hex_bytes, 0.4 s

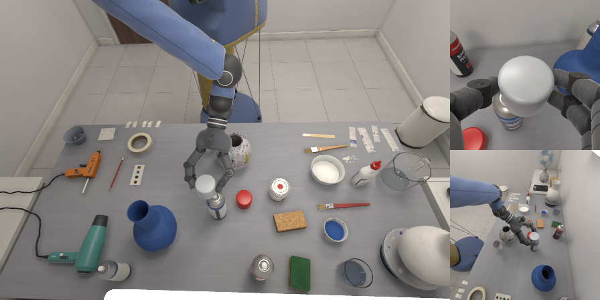R -89 641 280, -20 60 -78, -97 -1 25, 58, tips 0 -41 176, 15 40 178, -15 40 178. Camera 874, -4 85 53, 100 5 0

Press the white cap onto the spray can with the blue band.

8096D389E8038007FEB81800800800800800800800800800
